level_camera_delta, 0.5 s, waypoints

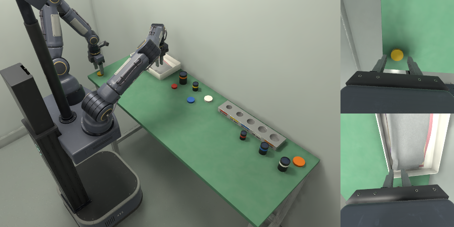R -88 1061 1451, 0 100 0, 76 1 64, 20. L -463 1112 1468, 0 100 -1, 66 0 -75, 58. Base. Camera 2002, -2 72 70, 100 2 0

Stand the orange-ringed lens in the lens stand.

R546475466500562500541 L500525501
